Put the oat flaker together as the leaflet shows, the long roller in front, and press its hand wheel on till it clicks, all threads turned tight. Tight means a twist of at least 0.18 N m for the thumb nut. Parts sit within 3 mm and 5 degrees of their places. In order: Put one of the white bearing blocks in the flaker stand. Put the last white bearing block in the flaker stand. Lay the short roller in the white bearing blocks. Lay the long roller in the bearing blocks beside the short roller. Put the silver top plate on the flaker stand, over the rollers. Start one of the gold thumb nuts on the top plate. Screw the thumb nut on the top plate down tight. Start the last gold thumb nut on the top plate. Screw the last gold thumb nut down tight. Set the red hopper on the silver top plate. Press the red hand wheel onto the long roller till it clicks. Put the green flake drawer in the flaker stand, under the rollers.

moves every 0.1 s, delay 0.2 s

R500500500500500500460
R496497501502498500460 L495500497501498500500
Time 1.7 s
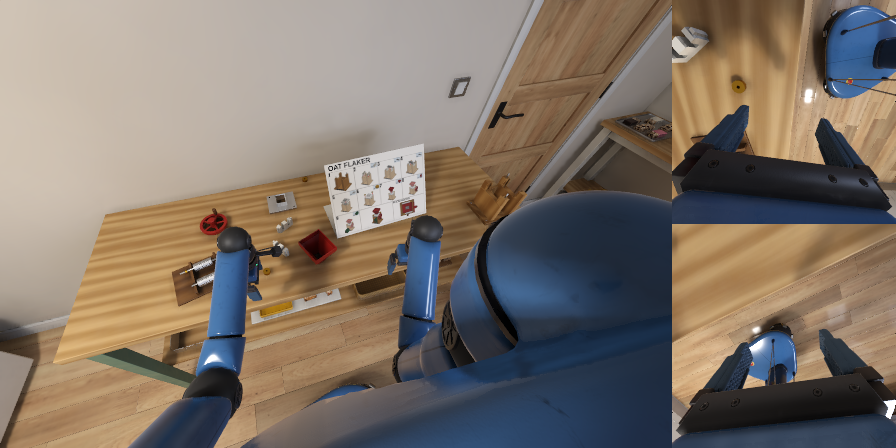C552 R558690350499600505600501506094e544656273 L439690338501600501517501401094e445644259

R490494503505494500460 L487500494504495499500
R483490504508490499500 L480500492510490498500
R478487505511486499460 L474500491517485497500
R480488504511487500470 L472499491521481496500
R486491503507491500500 L473498491522480495500
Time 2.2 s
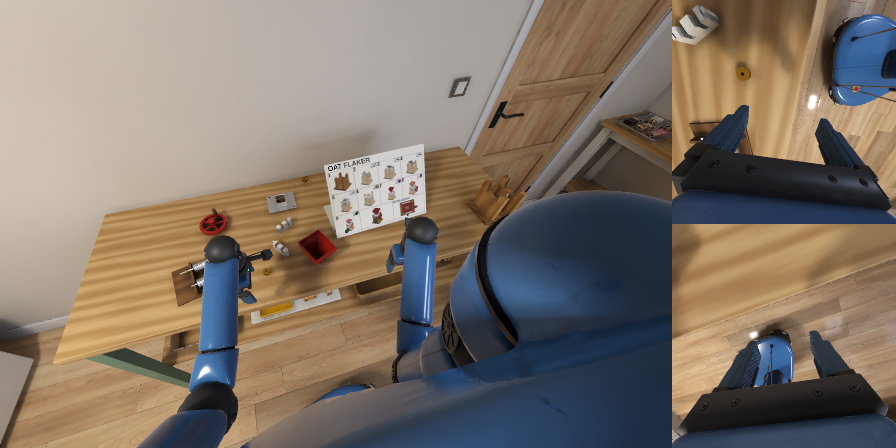C552 R552687352498599514599499517063e543657270 L432690335502599512528511405094e443647253

R493495502504496500500 L474498492521480494500
L473499492520479493500
L472499492519479492500
L472498491518479490500
L471498489516478489500
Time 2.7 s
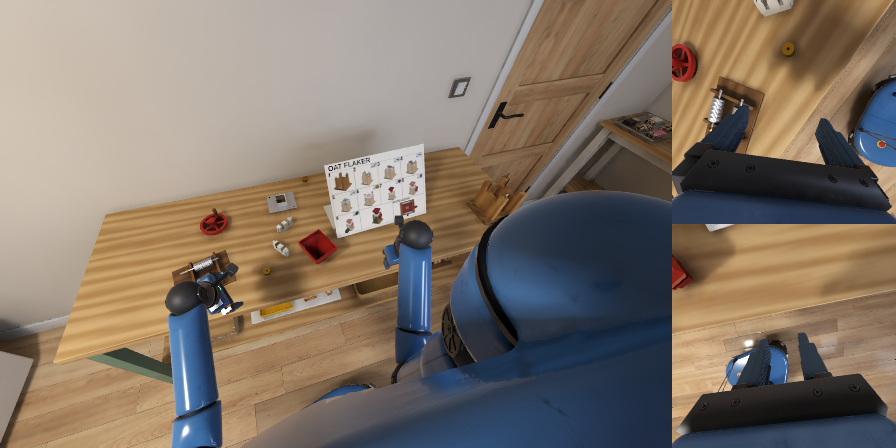C552 R547684353496597524596497528040e542657266 L417689331500586550564539434094e443655230

L470498488515478487500
L470498488514478485500
L470499488513478484500
L470499487512479484500
L469499487510479483500
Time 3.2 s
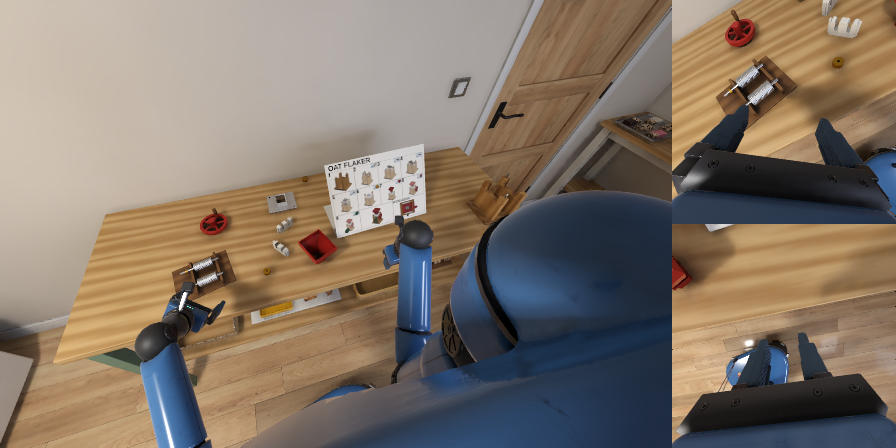C552 R547684353496597524596497528040e543657266 L401688325493569572592532478094e446657216

L470499487509481483500
L471499487508483485500
L476500488506487490500
L483500492503493495500
L490500495501497498500
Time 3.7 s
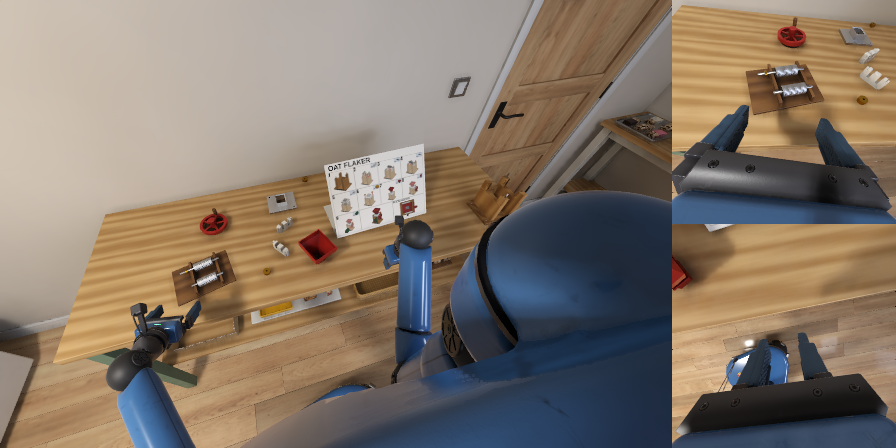C552 R547684353496597523596497528040e543657266 L384687317485558580599503516094e448657212

hold
L500500500
hold
hold
B502501501
B506503503
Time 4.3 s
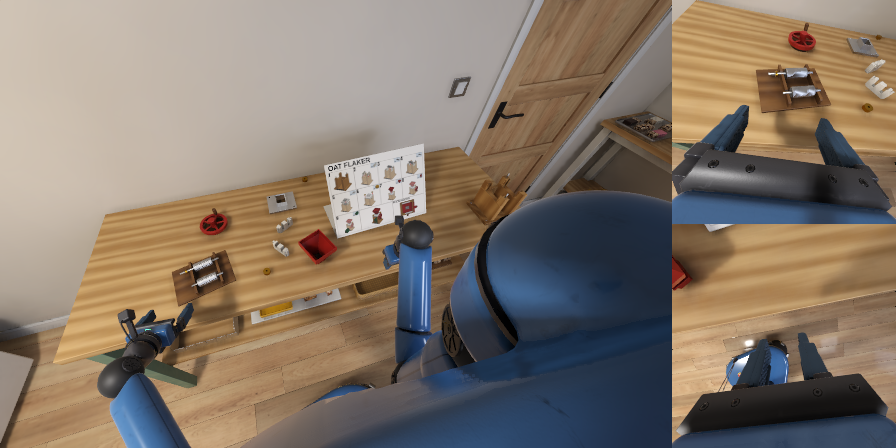C552 R547684353496597523596497528040e542657266 L381688315483557580598500521094e448657213

B512506507
R498500501 B518509511
B523512514
B528514516
B532516518
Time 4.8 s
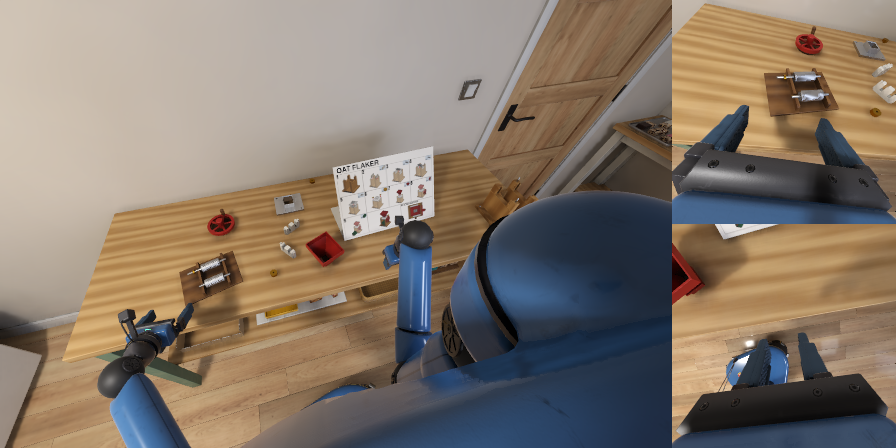C552 R547684353496597524596497528040e543657265 L380687316483557581598500521094e448657213

B534517520
B536518521
B537519522
B537520522
B536519522
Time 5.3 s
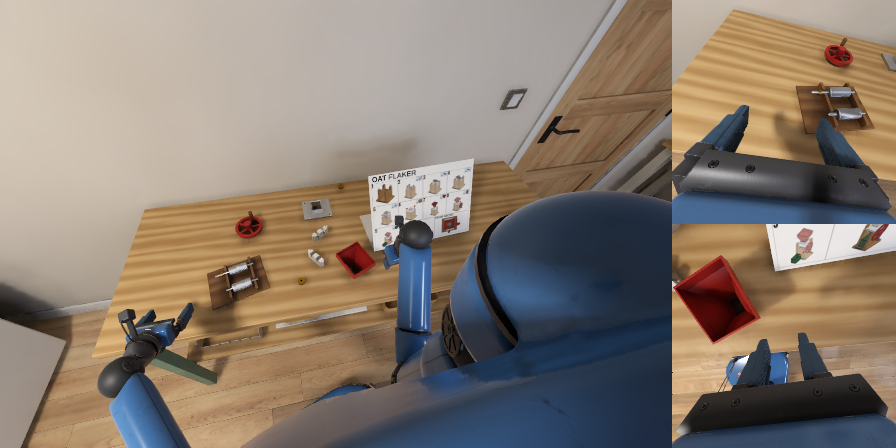C552 R547684353496597523596497528040e545657264 L381687315483557580598500521094e450657212

B535518521
B533516519
B529514517
B524512514
B519510511
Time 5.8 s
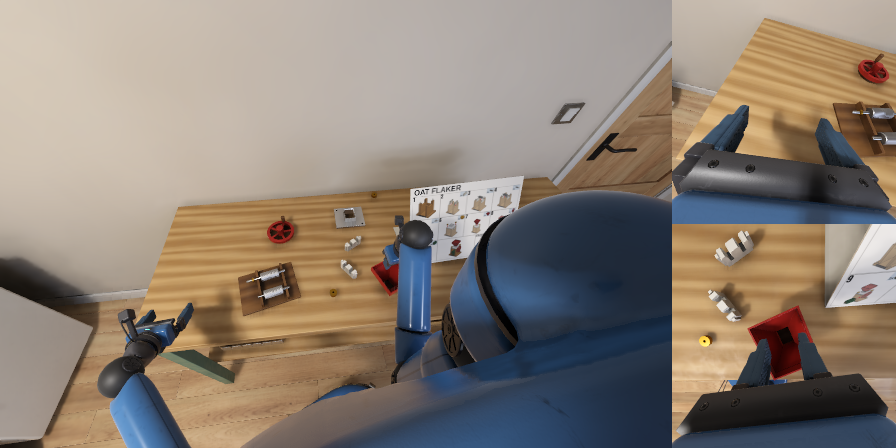C552 R547684353497597523596497528040e543657265 L381688315483557580598499521094e449657212

B514507508
B508504505
hold
hold
R494503500500497500500
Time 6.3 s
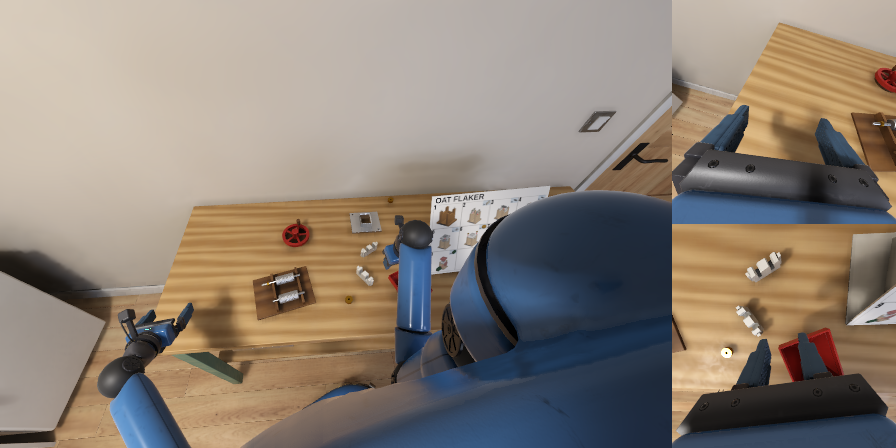C552 R547684353497597523596497528040e544657265 L381688315483557580598499521094e449657212

R484509503499492500500
R475519505498484500500
R470528505497477501500
R470530504497476501500
R475527504498479501500
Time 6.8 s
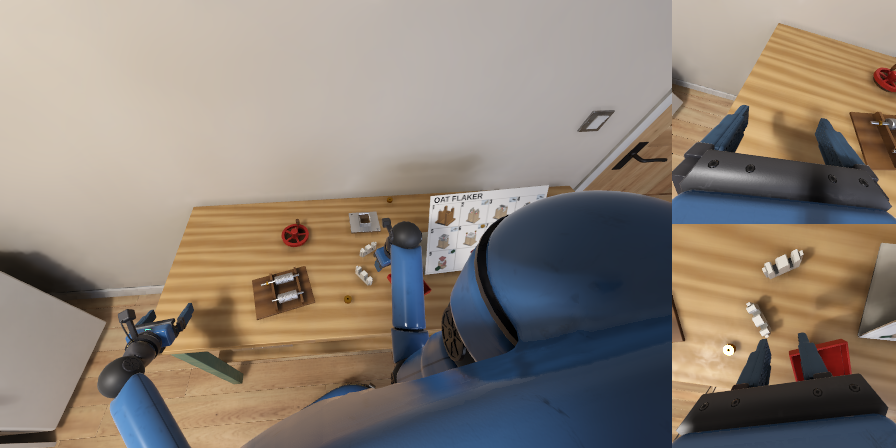C552 R539690355493598520590498544040e542657266 L381687315483557580598500521094e448657213

R483519502499487501500
R490512501500494500500
R495505500500497500500
hold
hold
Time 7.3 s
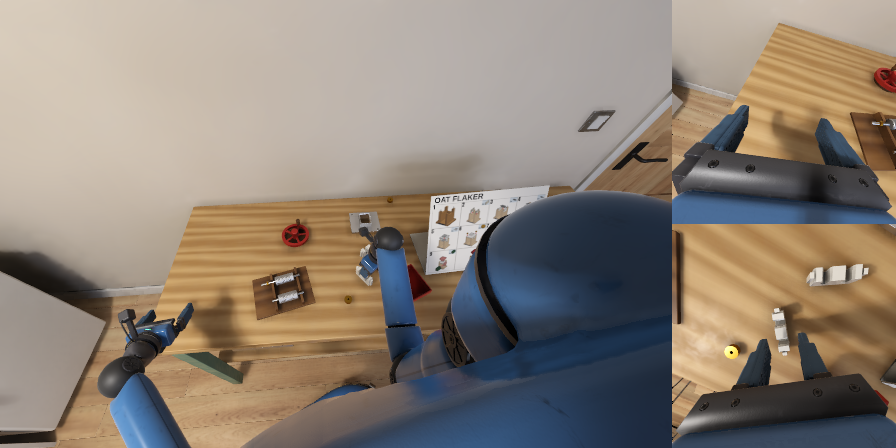C552 R528701356487598514574500567040e542657269 L381687315483557580598500521094e448657213

hold
hold
R498508501500501500500
R495517503500502500500
R494520503500502500500
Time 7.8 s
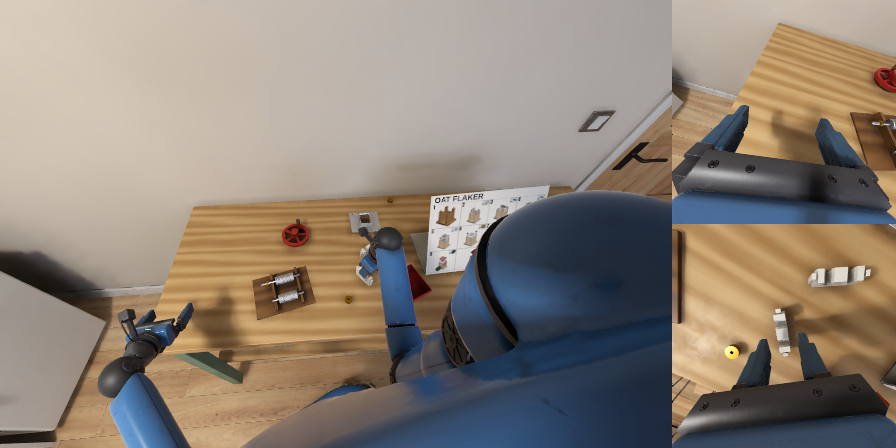C552 R528702356487598514574500567040e542657269 L381688315483557580598500521094e448657213

R495520503
R497517503
R498513502
R499507501
hold
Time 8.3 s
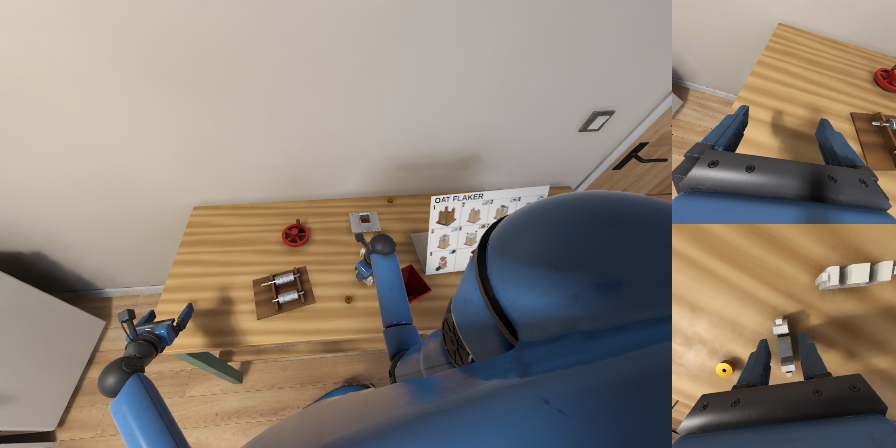C552 R526712358487598514576500565040e542657270 L381688315483557580598500521094e448657213

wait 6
R500500500500500500472
hold
hold
hold
R500499500
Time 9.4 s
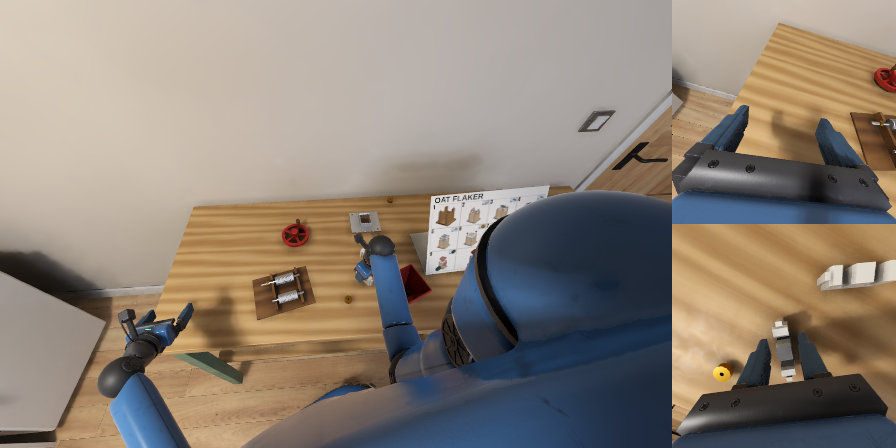C552 R526713358487598514576500566030e542657270 L381688315483557580598500521094e448657213

hold
R500495500
R500487500500500500493
R501478500
R503471501500501500500
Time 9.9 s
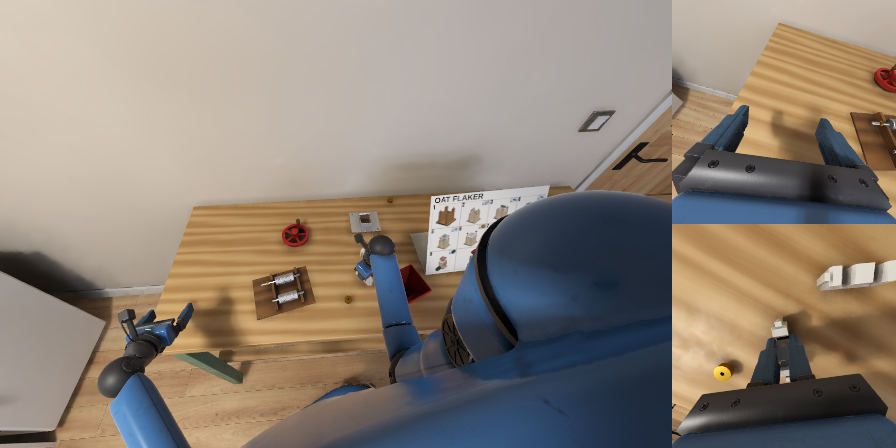C552 R526712358487598514576500566017e542657270 L381688315483557580598500521094e448657213

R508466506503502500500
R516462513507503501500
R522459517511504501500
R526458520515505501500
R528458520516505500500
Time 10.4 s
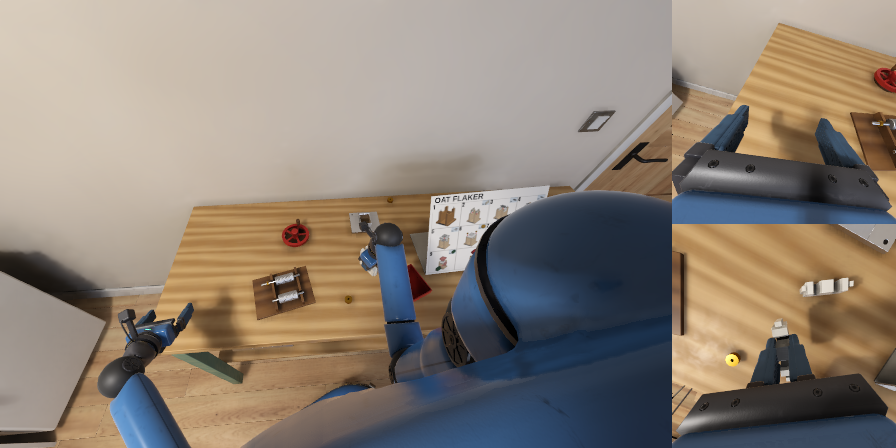C552 R529696361487597520577497563017e542656271 L381688315483557580598500521094e448657213

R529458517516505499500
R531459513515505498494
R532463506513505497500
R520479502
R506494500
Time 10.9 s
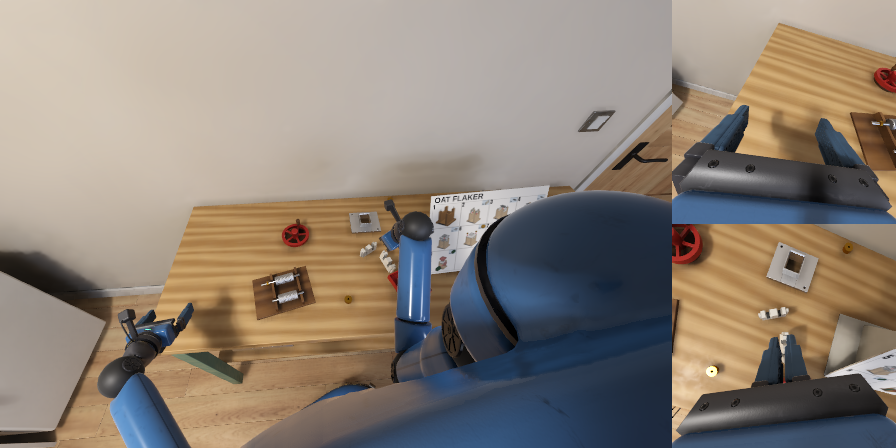C552 R545673370490587548583480553010e543657271 L381688315483557580598500521094e448657213

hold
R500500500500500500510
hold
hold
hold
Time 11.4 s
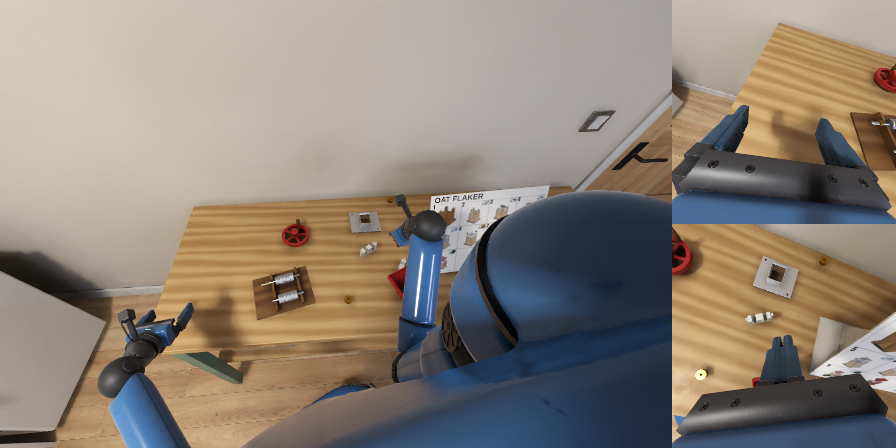C552 R550667371493584553584476549003e543657270 L381688315483557580598500521094e448657213

hold
R500500500500500500540
R500500500500500500540
R500500500500500500533
hold
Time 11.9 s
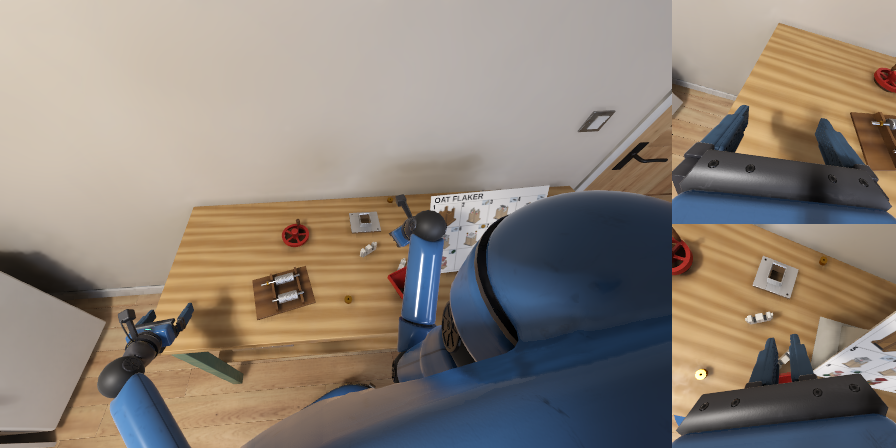C552 R550667371493584553584476549027e543657270 L381688315483557580598500521094e448657213

hold
hold
hold
hold
hold
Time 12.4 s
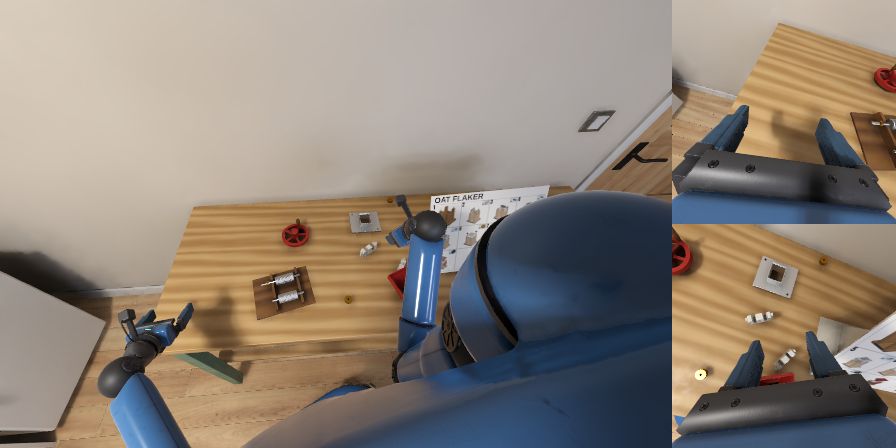C552 R550668371493584553584476549060e543657270 L381688315483557580598500521094e448657213

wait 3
R502504506499496498480
R503508512498492495500
R504511515496485490500
R504512515494478487500
R504512513493474486500
R504512511493473486500
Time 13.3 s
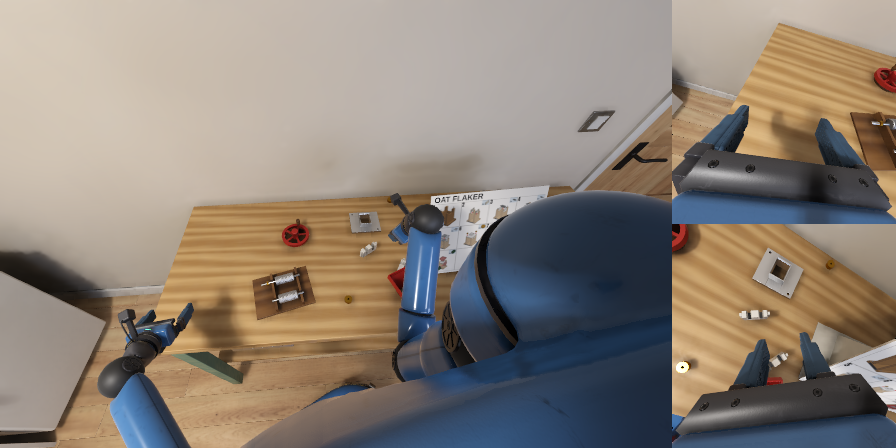C552 R552672377494588547567469568040e545656278 L381688315483557580598500521094e448657213

R504513508493473487500
R505514505493473488500
R506514501493473489500
R506514499493472490500
R505514497493472491500
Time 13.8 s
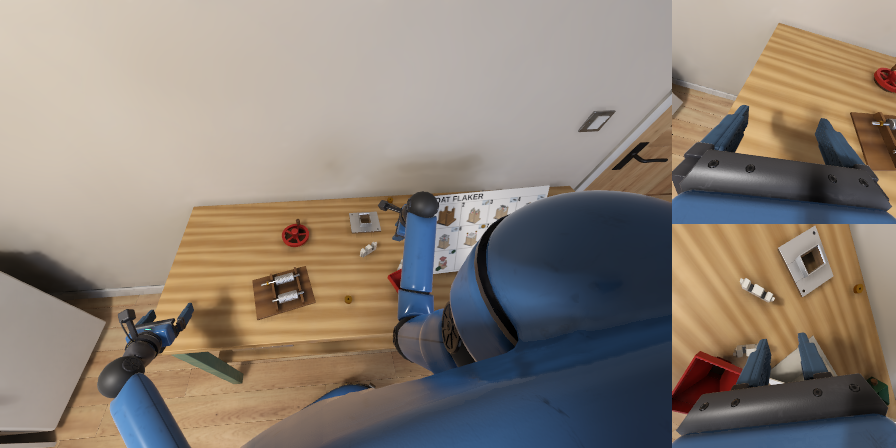C552 R554679381495594533521469593040e546654287 L381688315483557580598500521094e448657213

R505514495493472492500
R505515492492471493500
R506515491492471494500
R506515490492471496500
R506516489492471497500
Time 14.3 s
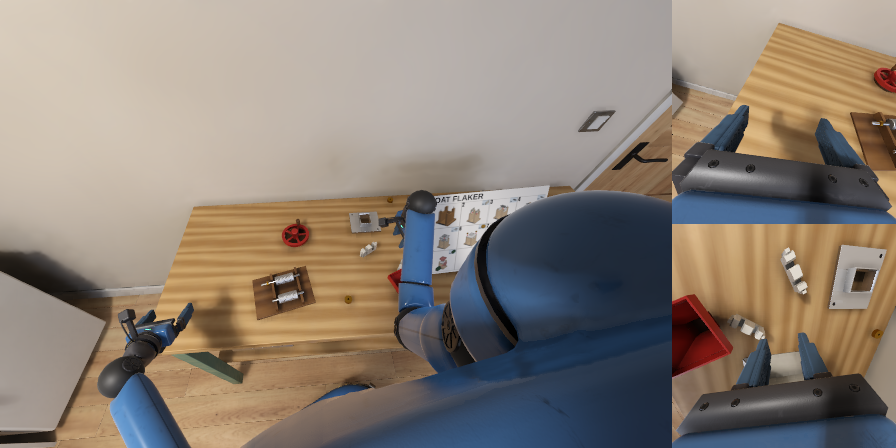C552 R557687378497598517465483592040e547652292 L381688315483557580598500521094e448657213

R506516488492470497500
R506516487492471498500
R506515488493474499500
R506515489494478500500
R505513491496485501500
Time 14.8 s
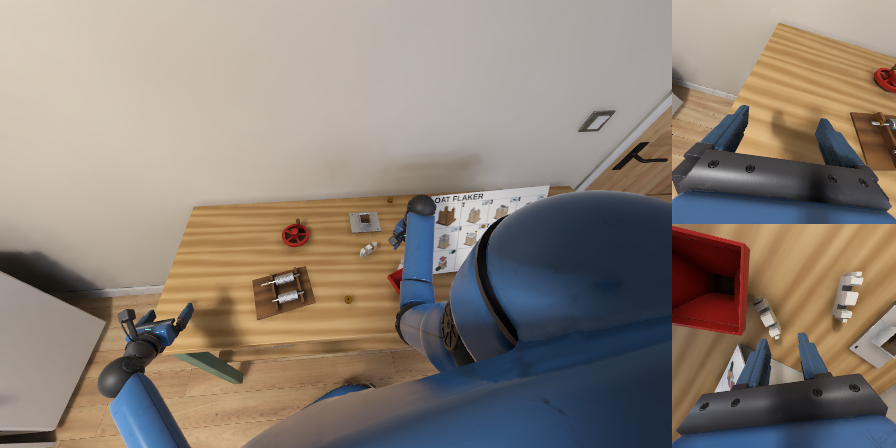C552 R560696372497600500421498562040e548652294 L381688315483557580598500521094e448657213

R504510493498493501500
R502506496499498500500
hold
hold
R500499500500500500500
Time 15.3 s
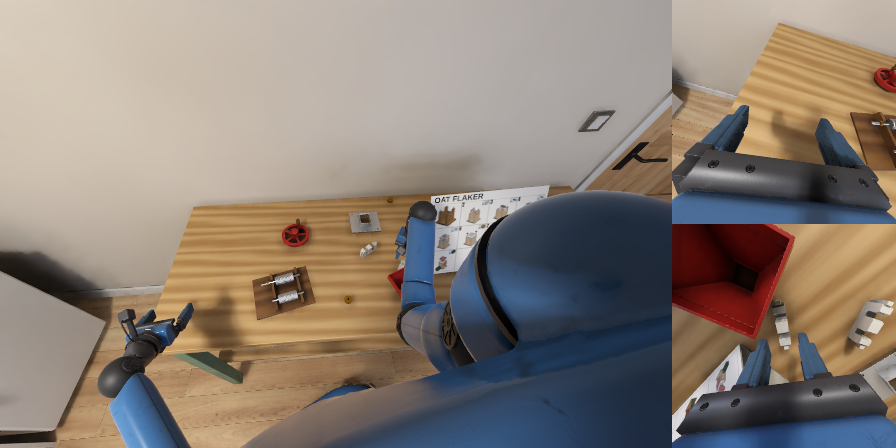C552 R562702368497600494411500545040e548652294 L381688315483557580598500521094e448657213

R500501500
R501508500
R501516499
R500520499
R500520499
R500517499
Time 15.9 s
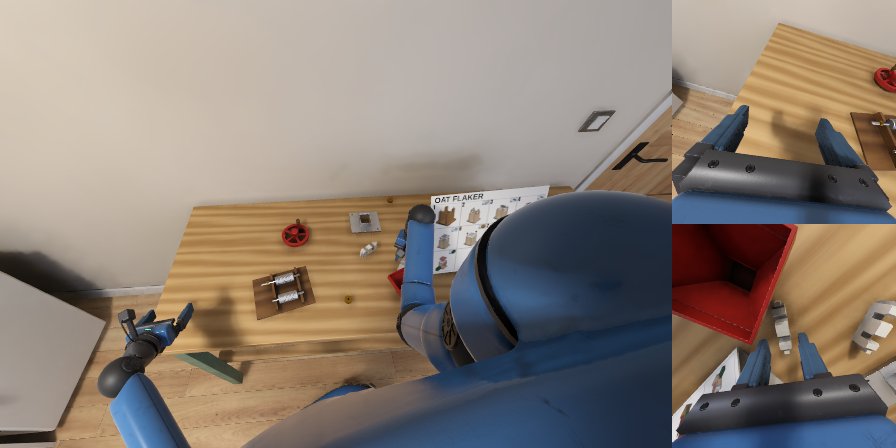C552 R563706368497600494411500545040e548652293 L381688315483557580598500521094e448657213

R500513499
R499507499
hold
hold
hold
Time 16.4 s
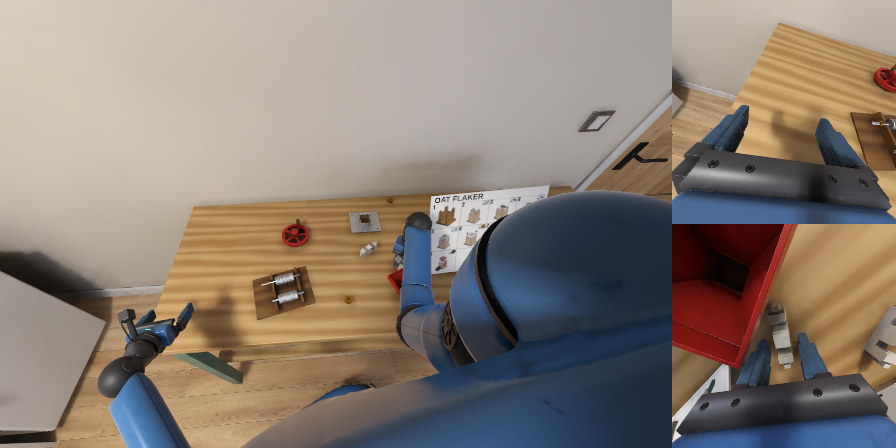C552 R562714368497600494411500545040e548652293 L381688315483557580598500521094e448657213

R500500500500500500472
hold
hold
hold
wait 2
R500495501500500500493
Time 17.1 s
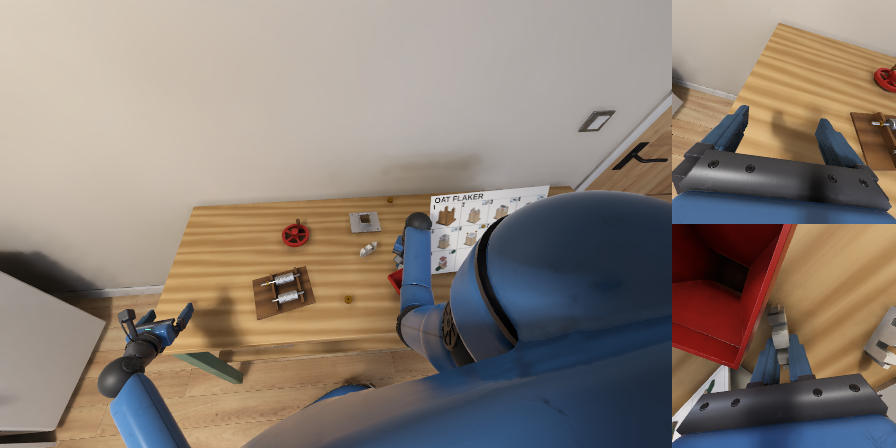C552 R562714368497600494411500545018e548652293 L381688315483557580598500521094e448657213

R498487503
R497478506
R497471508
R498466507504504500500
R500463505511511499500
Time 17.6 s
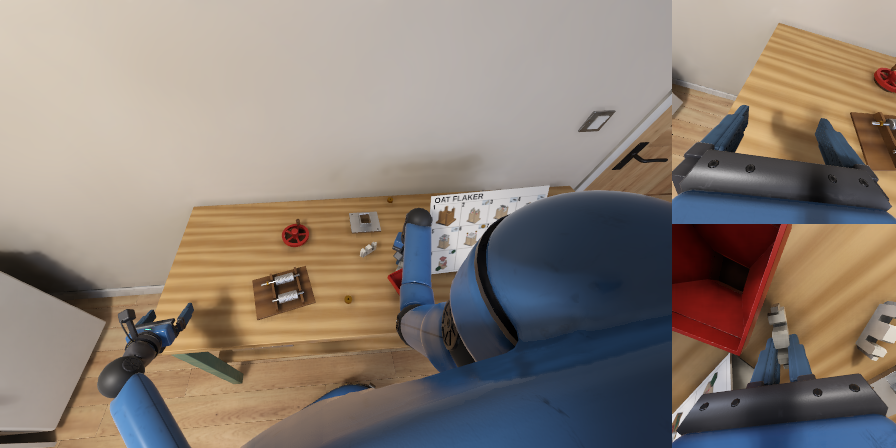C552 R562708369497600494411500546017e548652294 L381688315483557580598500521094e448657213

R503463502516517498500
R505463501518520499500
R508466499517523501500
R511469496514526502500
R516476492509527504500
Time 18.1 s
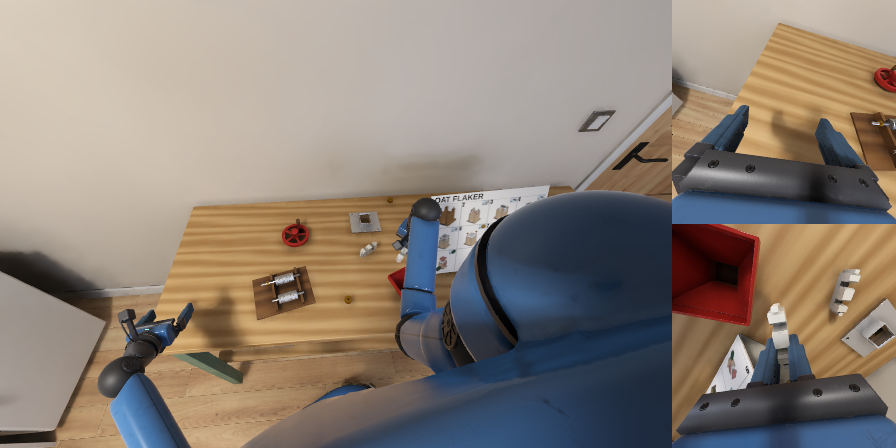C552 R562689372500599516423490564017e547654287 L381688315483557580598500521094e448657213

R522484487504528506500
R524491483500527506500
R524496482498524505500
R521499485498518504500
R515500489499511502500
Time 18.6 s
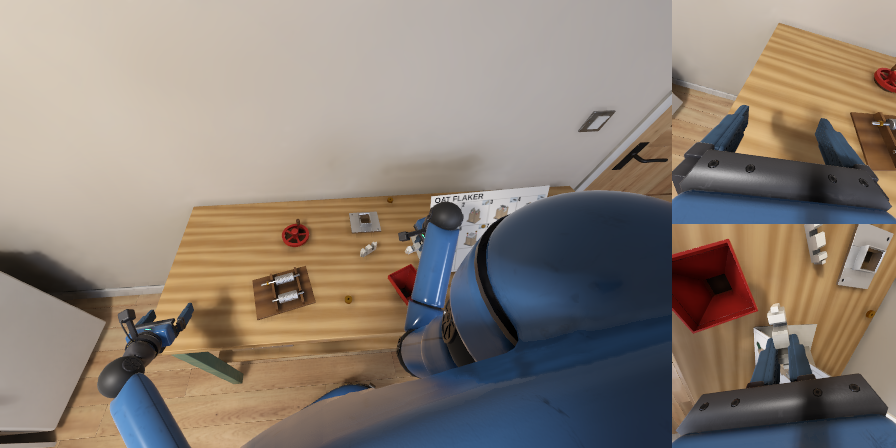C552 R572677366505596529465475590017e547655280 L381688315483557580598500521094e448657212

R509500493500505501500
R503500497500502500500
hold
hold
hold
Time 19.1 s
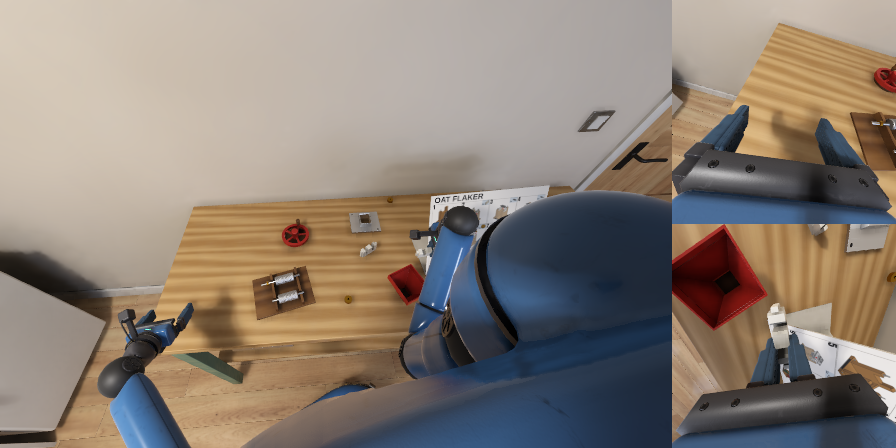C552 R579677361506596526485475596017e548655279 L381688315483557580598500521094e448657213

B500499499
B499495497
B498488494
B498482490
B497477486
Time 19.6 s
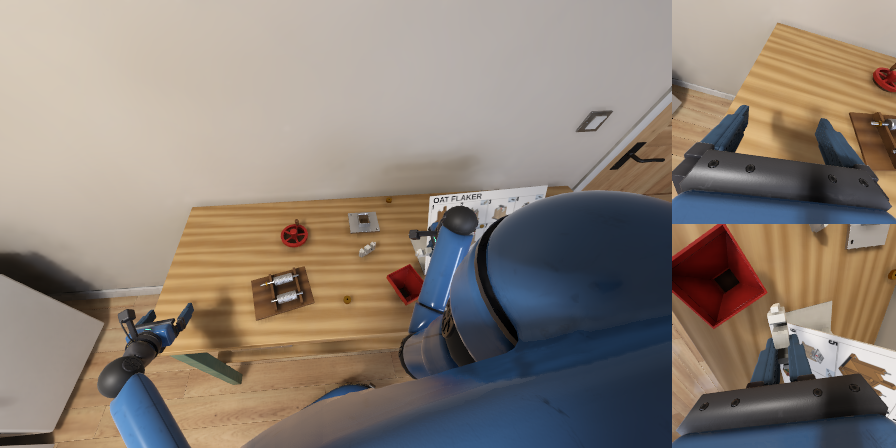C552 R579677361507596526485475596017e548655279 L381688316483557580598499521094e448657213

B496471483
B495466481
B494462478
B493459475
B493455473
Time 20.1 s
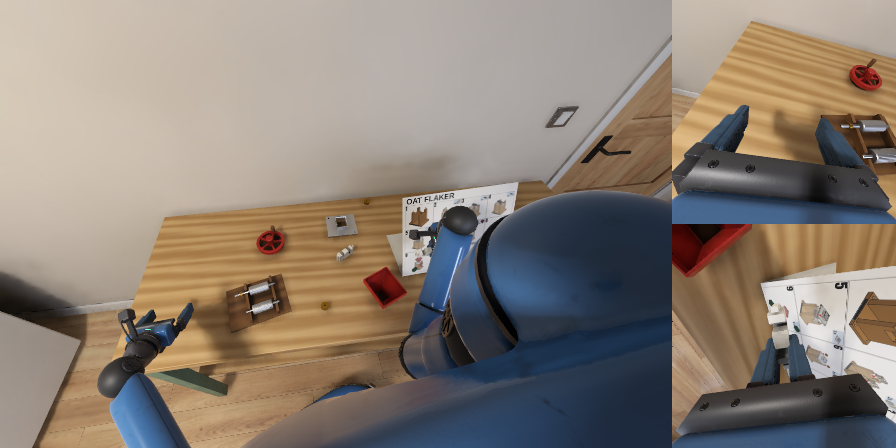C552 R579677361507596526485475596017e546655278 L381688315483557580598499521094e446657211

B493452472
B492450471
B492448470
B491447469
B491447469
